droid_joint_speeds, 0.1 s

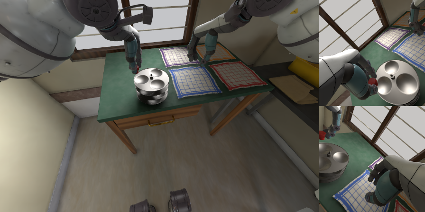R joints 103 73 -49 131 -106 81 -140, 622 -279 978, 0 0 -100, 96 26 0, 32, tips 21 32 154, 34 85 154, 9 84 154. L joints 116 34 -64 127 59 -99 67, 636 -14 982, 0 0 -100, -97 26 0, 17, tips 21 -37 153, 33 -74 154, 8 -73 154. Torso joints 289. Base. Head -14 54. Camera 247 -18 1228, 57 -14 -81, -24 -97 0

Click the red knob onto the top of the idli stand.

[0.00, 0.00, 0.00, 0.00, 0.00, 0.00, 0.00, 0.73, 0.000, 0.000, 0.000, 0.000, 0.000, 0.000, 0.000, 0.000, 0.000, 0.04, -0.29, -0.09, -0.10, -0.08, -0.09, 0.16, 0.99, 0.000, 0.000, 0.000, 0.000, 0.000, 0.000, 0.000, 0.000, 0.000, 0.001, 0.000, 0.000, 0.00, 0.00, 0.00]
